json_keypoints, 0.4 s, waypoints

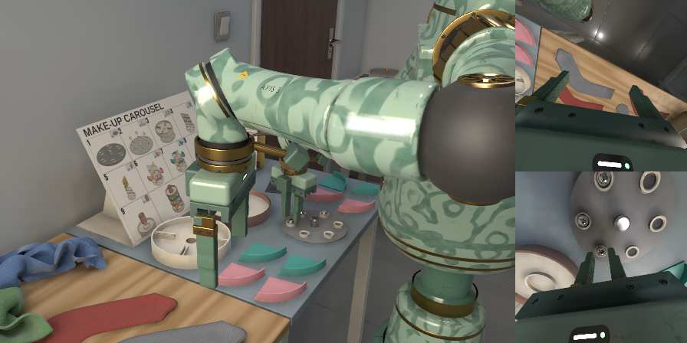R 358 -218 817, -1 0 -100, -87 50 0, 25. L 328 401 1082, -1 -1 -100, 0 100 -1, 110. Base. Camera 148 945 1440, 23 -89 -40, -96 -26 3
{"right": {"points": [358.6, -217.2, 936.7, 377.5, -228.9, 816.6, 338.3, -206.4, 816.7]}, "left": {"points": [329.0, 402.3, 1202.2, 328.2, 465.7, 1081.4, 327.9, 335.7, 1083.1]}, "base": [0.0, 0.0, 0.000]}

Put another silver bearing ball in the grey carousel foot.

{"right": {"points": [413.8, -349.9, 951.0, 432.1, -361.8, 830.8, 393.2, -339.0, 831.1]}, "left": {"points": [328.9, 402.2, 1202.3, 328.1, 465.6, 1081.4, 327.8, 335.6, 1083.2]}, "base": [0.0, 0.1, 0.000]}
